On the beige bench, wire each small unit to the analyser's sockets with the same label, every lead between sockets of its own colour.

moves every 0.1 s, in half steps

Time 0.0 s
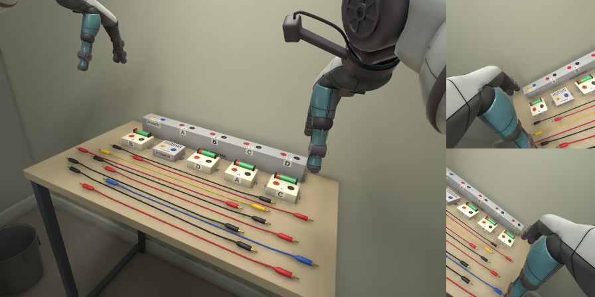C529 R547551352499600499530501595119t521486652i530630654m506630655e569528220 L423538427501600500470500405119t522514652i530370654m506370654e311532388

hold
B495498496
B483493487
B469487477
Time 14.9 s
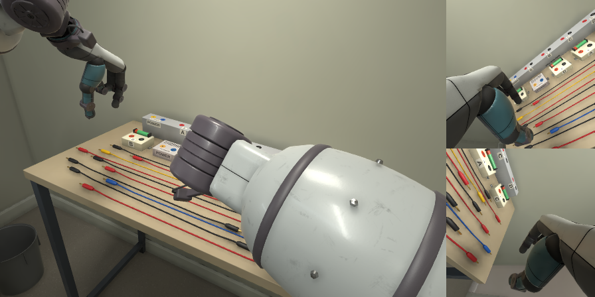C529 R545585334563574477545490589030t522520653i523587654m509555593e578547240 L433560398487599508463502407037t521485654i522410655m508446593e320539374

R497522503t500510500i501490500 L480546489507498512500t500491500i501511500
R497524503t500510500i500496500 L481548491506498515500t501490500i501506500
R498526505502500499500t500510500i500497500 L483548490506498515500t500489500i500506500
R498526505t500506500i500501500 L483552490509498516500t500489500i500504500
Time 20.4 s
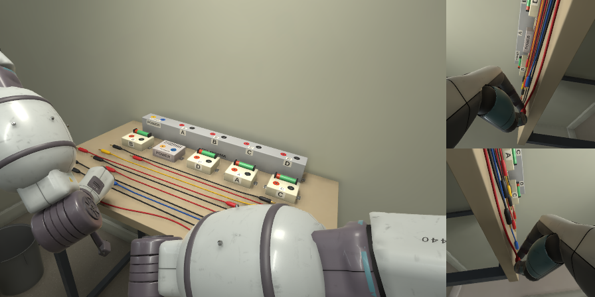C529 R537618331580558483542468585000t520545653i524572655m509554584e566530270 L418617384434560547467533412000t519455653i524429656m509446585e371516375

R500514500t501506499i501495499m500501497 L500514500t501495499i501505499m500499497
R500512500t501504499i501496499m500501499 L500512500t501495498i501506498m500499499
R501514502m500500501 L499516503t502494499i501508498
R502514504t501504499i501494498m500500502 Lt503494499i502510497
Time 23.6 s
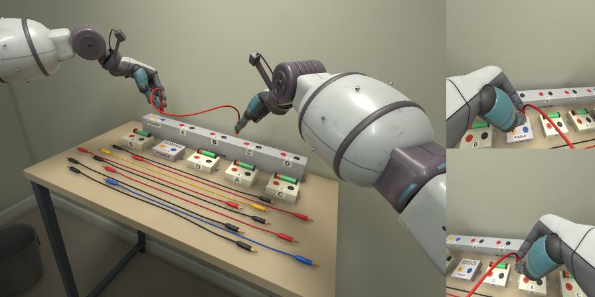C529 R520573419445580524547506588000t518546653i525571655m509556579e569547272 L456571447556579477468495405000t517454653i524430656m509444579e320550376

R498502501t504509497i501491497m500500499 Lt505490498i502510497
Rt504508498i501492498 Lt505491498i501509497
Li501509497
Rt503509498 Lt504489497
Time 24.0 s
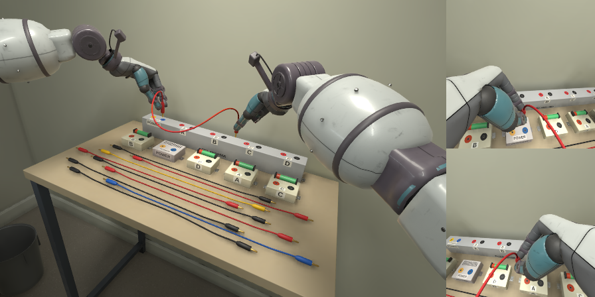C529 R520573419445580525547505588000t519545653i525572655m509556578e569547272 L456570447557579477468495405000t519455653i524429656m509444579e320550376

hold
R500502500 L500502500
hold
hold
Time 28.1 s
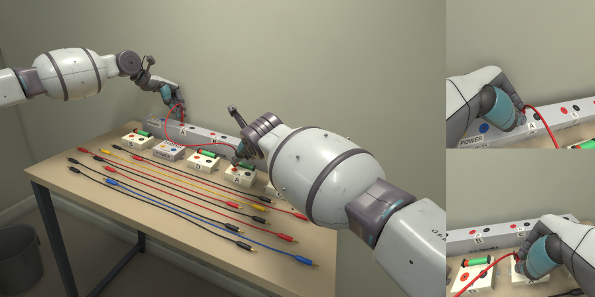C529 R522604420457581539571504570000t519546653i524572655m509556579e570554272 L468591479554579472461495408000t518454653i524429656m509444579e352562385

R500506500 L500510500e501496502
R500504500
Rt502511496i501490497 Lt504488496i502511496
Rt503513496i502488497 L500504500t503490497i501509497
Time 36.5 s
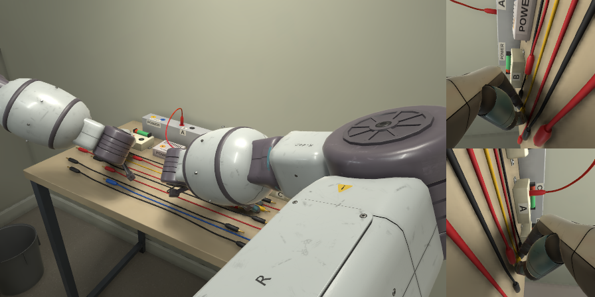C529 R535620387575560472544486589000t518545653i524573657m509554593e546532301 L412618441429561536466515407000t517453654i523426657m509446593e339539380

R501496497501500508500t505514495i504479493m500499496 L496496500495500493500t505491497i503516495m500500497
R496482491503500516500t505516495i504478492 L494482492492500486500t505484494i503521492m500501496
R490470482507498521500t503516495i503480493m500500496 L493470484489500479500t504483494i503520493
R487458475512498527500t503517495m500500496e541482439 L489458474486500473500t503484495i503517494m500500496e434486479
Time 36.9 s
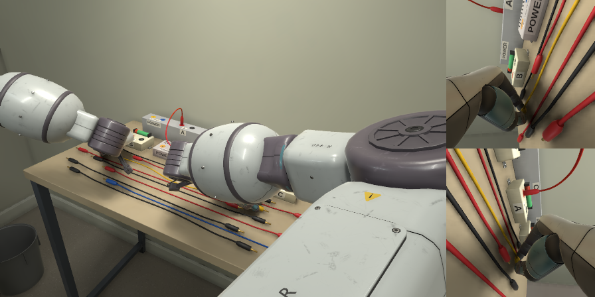C529 R534617386569567475545488589000t519545653i525569656m509553589e551531295 L411615440435568533467513407000t519454653i524429656m509446589e332538378

R485456470513500536500t503512496i501487495m500500496e546486430 L486456467484500468500t503490497i502511496m500500496e420490472
R479452472517500543500t503511497i501488496m500500496e552492419 L484454468482500460500t503491497i502509497m500500496e408494464
R473450477518500547500t504512496i502487495m500500496e552500414 L484450472477500453500t503489496i502511496m500500496e399502459
R465442489520498550500t504514496i503485495m500500496e546504421 L486442482476502449500t503487496i502513496m500500496e399508453
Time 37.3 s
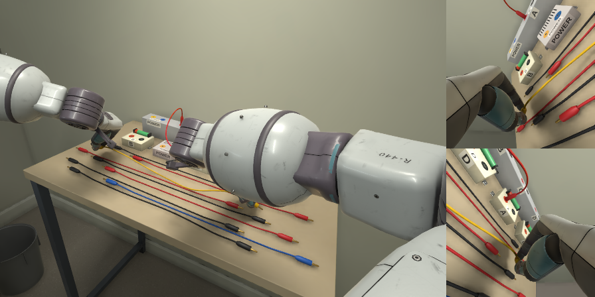C529 R529608380547587484547491588000t519544653i524570656m509554583e561529279 L409606433457587523470510405000t519454653i525428656m509446585e314537371

R459436505521498554500t504516495i503483494m500500496e538508431 L488436492475502448500t503485495i502515495m500500496e405514452
R450432526522498556500t504518494i503482493m500501497e527510451 L492432508474502446500t503484495i503517494m500500497e419514455
R442432547522500556500e516514476 L499432522474500446500t503482494i503518493m500499497
R434432568521500554500m500502499e502510504 L504432540475500448500
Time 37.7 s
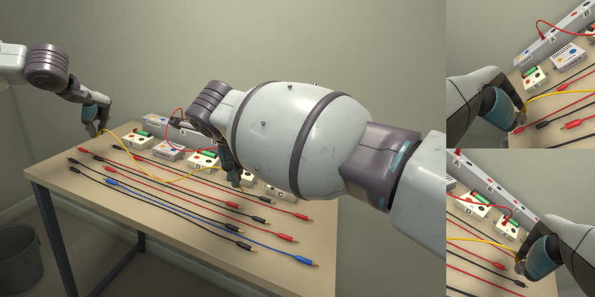C529 R517594385511599499549496587000t519545653i525569655m509555579e566531269 L410592433493599507471505404000t519454653i525429656m509446580e297539362

R429438581519498548500t504516495e493514525 L508440549477502451500m500498498
R425444589517498545500e483512542 L509446555481502456500
R424454592518498540500e476510554 L510452557483500462500
R422458595515500535500 L510458557485500465500
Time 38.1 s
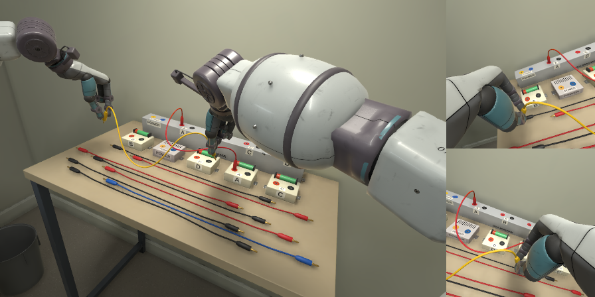C529 R500582404479597511549501587000t519545653i525569655m509556579e563532277 L413580443524597492471499404000t518454653i525429655m509444578e294542361

R420464596514500533500 L511464556486500469500
R417472600513500529500e457516576 L512474558489500470500
R417480600514498527500e452514575 L514480557490500472500t504485495i502515495
R412484599513500525500e447518578 L512484553490500476500t504483495i502516495
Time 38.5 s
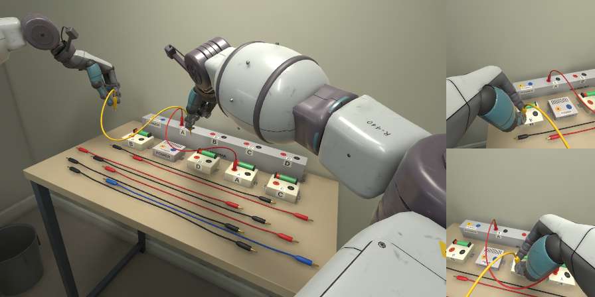C529 R482575424459589518548504588000t519545653i525569655m509556579e554535293 L416573454544588483469497405000t518454653i525429655m509444578e298544364

R412490593510500524500e444524577 L510488548490500478500t504482494i502517494
R420494581509500520500e446520567 L510494539494500481500t504485496i502515495
R431500567508500514500 L507500532495498485500t504487496i502514495
R446502547507500510500 L507500521496500491500t504489497i502513496
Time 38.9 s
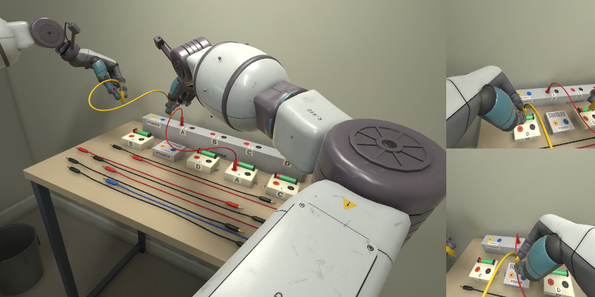C529 R465573441447582523547506588000t519545653i525569655m509556579e543539307 L419571463555581478469495405000t518453653i525428656m509444578e303547367

R463506529505502507500 L505504511498500495500t503492498i501509498
R483502516 L502502506
R493500505503500501500t503512497i502487496 Li501509497
R500500500t503508498i501492498m500500499
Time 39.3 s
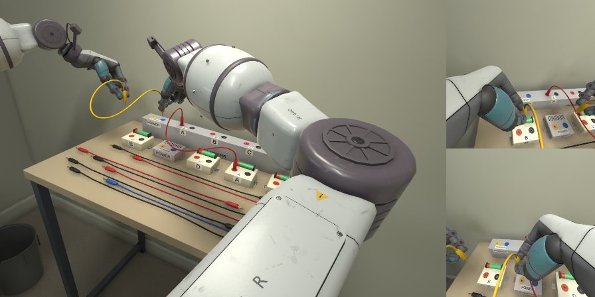C529 R460573445445580525547505588000t519544653i525569655m509556579e539541311 L419571464557579477469495405000t518454653i524428656m509444578e304548368

hold
Ri501491497
hold
hold
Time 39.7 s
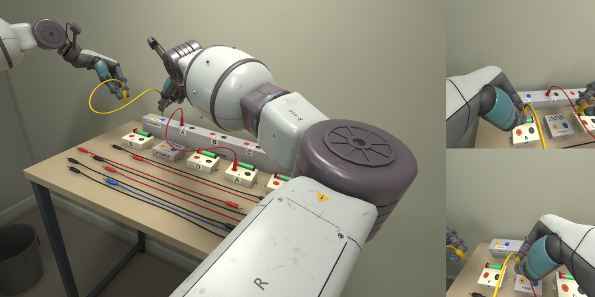C529 R460574445445580525547505588000t519544653i524570656m509556578e540541311 L419571464557579477469495405000t519454653i524428656m509444578e304548368

hold
hold
hold
hold
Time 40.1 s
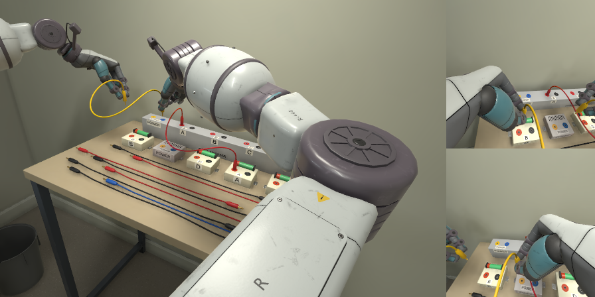C529 R460574445445580525547505588000t519544653i524570656m509556578e540541311 L419571464557579477469495405000t519454653i524428656m509444578e304548368

hold
R498498501500502500500 L510500513
R497498503500506500500 L519498529
R496502506498512501500 L533500551498502501500
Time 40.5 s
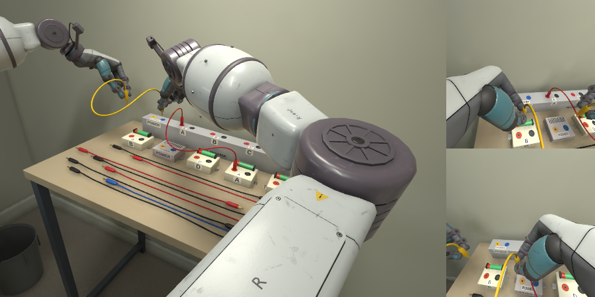C529 R460573445445580526548505588000t519544653i524570656m509556578e539541311 L420571466557579477469495405000t519454653i524428656m509444578e307548370

R496508506498518501500e486484508 L544504570496504502500
R494520507497524499500e482484510 L553514582494506502500t502490497i501510497e617500549
R494536507497530499500e479490516 L554522583495506502500t503488496i502511496e629504546
R492556506499534498500t502510497i502490497m500500501e478502519 L547532573495506504500t503486496i502513496e627512536
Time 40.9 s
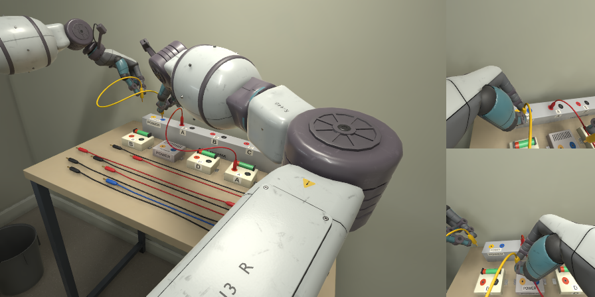C529 R459577447450580533563507578000t519544653i524570656m509556578e536538313 L431573483555578471464491407000t518454653i524428656m509444578e330549379

R495578502499534498500t502511497i502488497e477516523 L536550558495506504500t503485495i502515495e617520528
R495582502499528498500t502513496i502486496 L524550540496504502500t503484495i502516495
R496578502497518499500t503511497i502488496 L515552524498502501500t504483494i503518494
R498564501499510498500t504509498e490524513 L507544510t504485495i503516495
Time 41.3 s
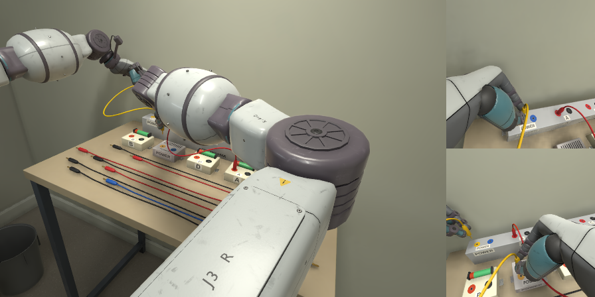C529 R459594448458581542577507564000t518544653i524569656m509556579e532543317 L437583492553578466461487409000t518453653i524428656m509444578e349553384

R497552499t504508498 L504536505t503490497i502510497
R497534499i501489497 L500526500t503492498i501509498
R500522500 L500518500i501509497
hold
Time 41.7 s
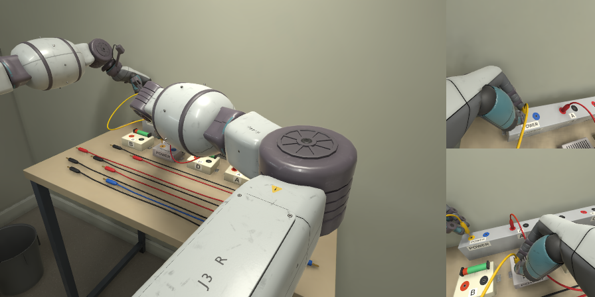C529 R458602448459581543578506562000t519543653i524569656m509556579e532547318 L437589492553578467461487409000t519453653i524428656m509444578e349557384

hold
R500500500
hold
hold
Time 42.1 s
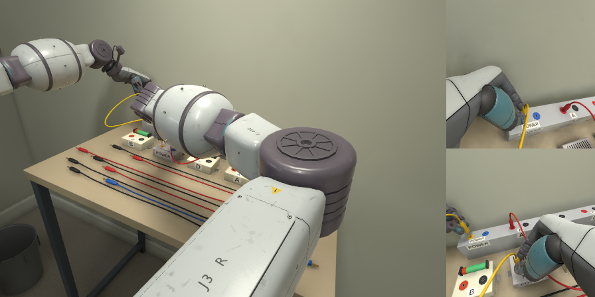C529 R458602448459581543578506562000t519543653i524568656m509556579e532547318 L437590492553578467461487409000t519454653i524428656m509444578e349557384

hold
hold
hold
L500500500
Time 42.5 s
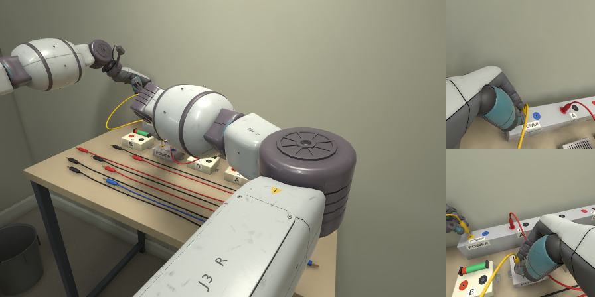C529 R458602448459581543578506562000t519543653i524568656m509556579e532547318 L437590492553578467461487409000t519454653i524428656m509444578e349557384

hold
R502502499 L500502500
R503504501 L498504501
R503508503 L496508502
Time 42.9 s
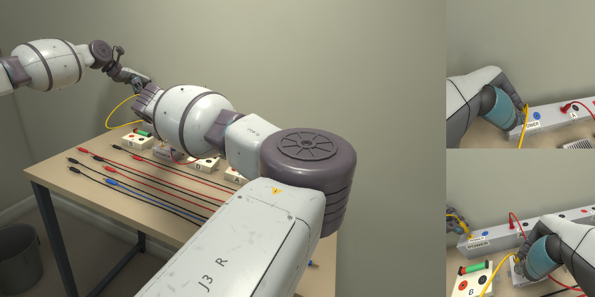C529 R459603448460581543578506562000t519543653i524568656m509556579e532548318 L437590492553578467461487409000t519454653i524428656m509444578e349557384

R503510501 L498510501
R502512499 L500514500
R500514500 L500514500500502500500
R500512500 L500510500
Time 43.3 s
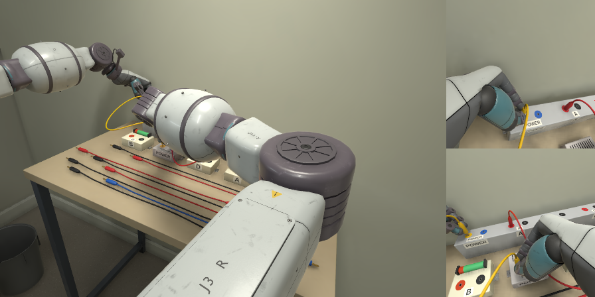C529 R459605448460581543578506562000t519543653i524568656m509556579e532549318 L437593492553578467461487409000t519454653i524428656m509444578e349559384

L500506500
Rt503511497i502489496 Lt502489496i501510497
Rt503512497i502487496 Lt502487496i502512497
Rt503514496i502486495 Lt502486495i502513496
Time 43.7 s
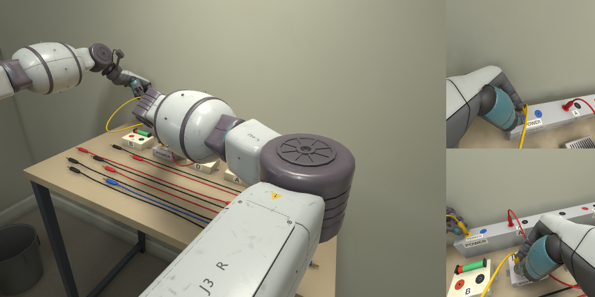C529 R459606448459581543578506562000t519543653i525568656m509556579e532550318 L437593492553578467461488409000t519453653i524428656m509444578e349559384

Rt503516495i503484494 Lt502485495i502516495
Rt503517495i503483494 Lt503483494i502517494
Rt503519494i503481493 Li502518494
Rt504519494 Lt504483494
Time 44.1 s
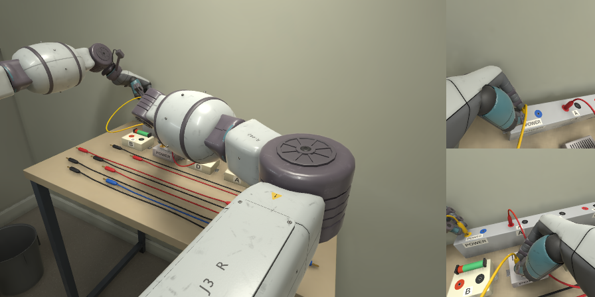C529 R459606448459581543578506562000t519543653i524568656m509556579e532550318 L437593492553578467461488409000t518453653i524429656m509444578e349559384

R499506503 L500508500
R499514503e498500501 L503516501
R499520503e495502504 L503524501
R500524504 L501528502
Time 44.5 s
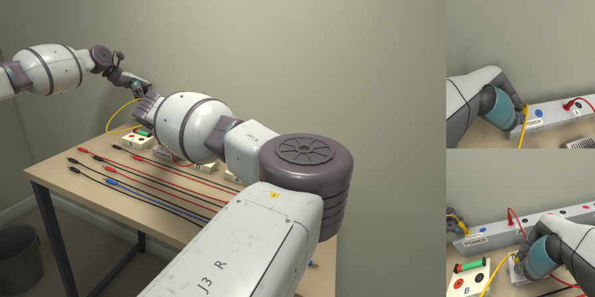C529 R459607448459581543578506562000t519543653i525567656m509556579e532550319 L437594492553578467461488409000t518453653i524429656m509444578e350560384

R502530504498500501500 L501532502
R502536504 L502538504
R501532506 L502534504499500503500
R499532507 L502534504t504484495i503519493
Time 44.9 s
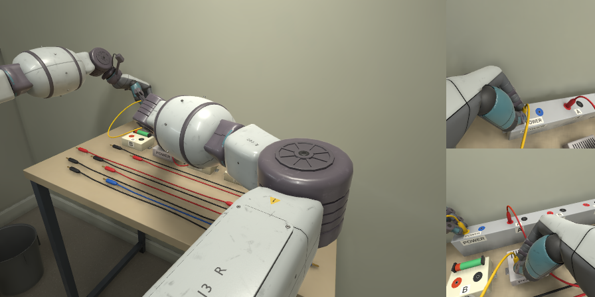C529 R459609448459580543578506562000t521544653i525567656m509556579e532552319 L437596492553578467461489409000t519453653i524429656m509444578e350561384

R499524507 L502526504e498496501
R498510505 L502514504
R498506505 L501508502
L501508502
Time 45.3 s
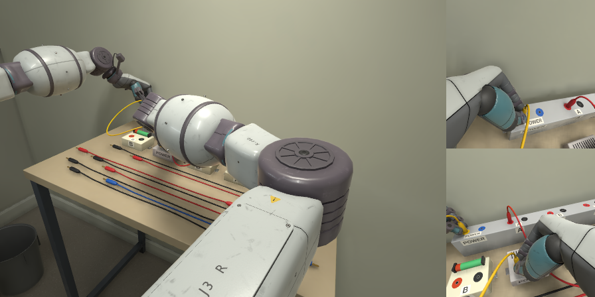C529 R459609448459581542578507562000t520543653i525567656m509556579e532551319 L437596492553578467461488409000t519454653i524430656m509444578e350560384

hold
R499508503
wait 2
Lt504484495i503517494
Rt503516495i503485494m500500501 Lt502492498i501508497
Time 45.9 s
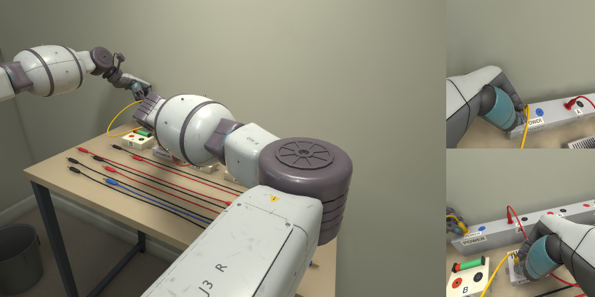C529 R459608448459581542578507562000t520544653i525567656m509556579e532551319 L437596492552578467461488409000t519454653i524430656m509444578e350560384

Rt502506498i501496498m500499506 Lt500501500i500500499
Rt502497500i499511501m500501509 Li500499500
Rt501494500i498511500m500499511 Lt500501500
Rt501493500i498512499m500499509 Lt500501500i500499500
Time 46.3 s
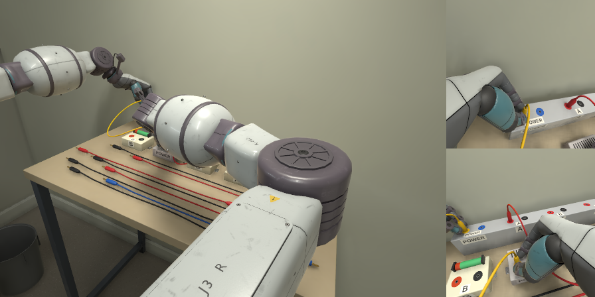C529 R459609448459581542578507562006t521540653i524577656m509555589e532551319 L437596493552578467461487409000t519456653i524428656m509444578e350560384

Rt501494500i499505499 Lt500502500
Rt501498500i500501499 Lt500505500i499494500m500500502
Ri500499500 Lt502509500i499492500m500501506
Rt500501500 Lt502507500m500504507
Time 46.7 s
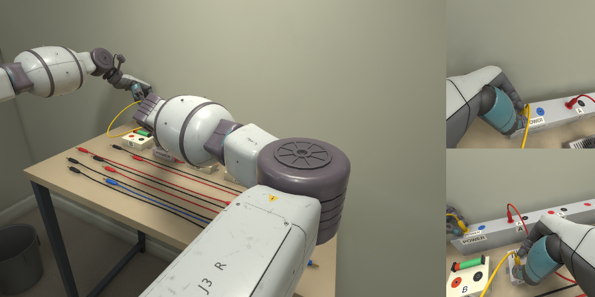C529 R459609449459581542578507562010t522536653i523579655m509554593e532551319 L437597493552578467461487409008t520462653i524422655m509445582e350560384

Lt502503500i499496499m500501505
Lm500502505
Lm500501504
R503494497 L496496502i500501500m500501504
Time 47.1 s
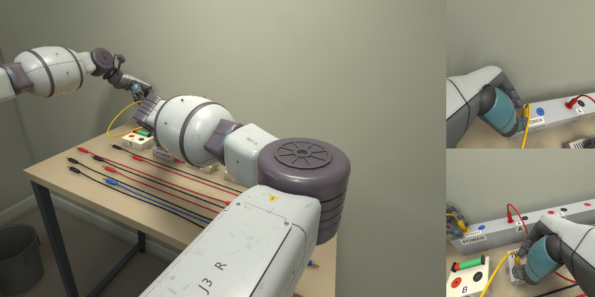C529 R459609449459581542578507562009t522537653i523579655m509554593e532551319 L437597493552578467461487409009t521463653i523420654m509448588e350560384

R509484492e509488492 L491486504m500500503
R517468484e517478484 L482472510
R524452474e527470473 L474458516m500499502
R531436465e533462466 L465444524m500499502
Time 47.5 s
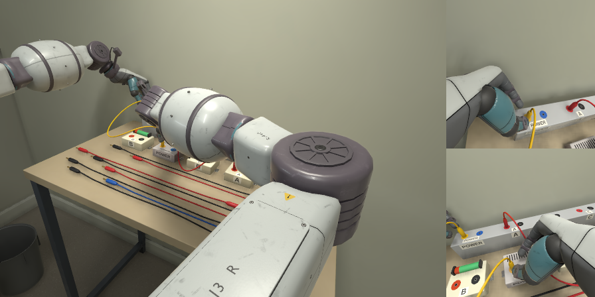C529 R463601444459581542578507562009t522537653i523579655m509554593e535547316 L433590495553578467461488409009t521463653i523421655m509447591e351558384

R541422458e540456456 L454428531
R548424460497496497500 L463426516500502504500m500498502
R555436465491492493500 L486436489501506513500m499498502
R558450468487490490500e528460459 L506452463501508517500
